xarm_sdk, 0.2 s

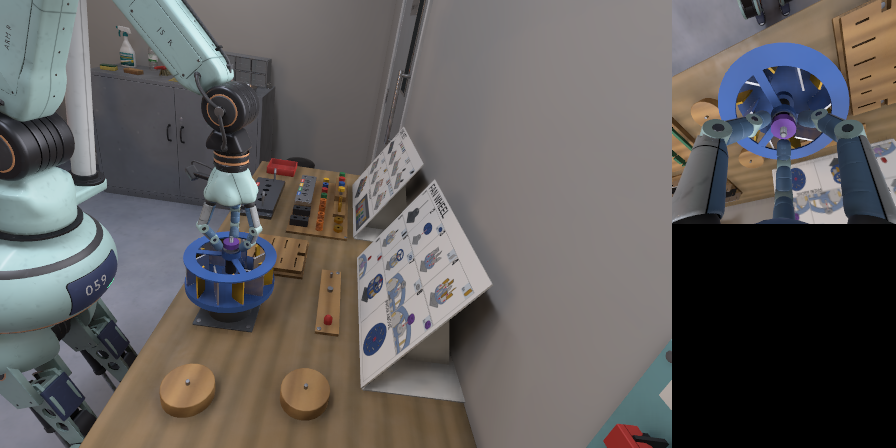R 386 -13 174, 2 -1 -100, 73 69 1, 36, tips 0 -26 147, 23 13 147, -22 13 147. Base. Camera 607 -606 569, -4 88 -47, 98 12 14
arm.set_servo_cartesian([386.0, -13.3, 174.3, 179.6, 0.9, 133.3])
arm.set_gripper_position(216)
arm.move_thumb(0.0, -26.0, 147.0)
arm.move_index(22.8, 13.5, 146.8)
arm.move_middle(-22.3, 12.6, 146.7)
base.move(0.0, 0.0, 0.0)

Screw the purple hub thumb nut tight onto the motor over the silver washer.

arm.set_servo_cartesian([386.0, -13.3, 174.3, 180.1, 0.9, 160.8])
arm.set_gripper_position(217)
arm.move_index(22.2, 13.4, 146.6)
arm.move_middle(-22.4, 12.7, 146.7)
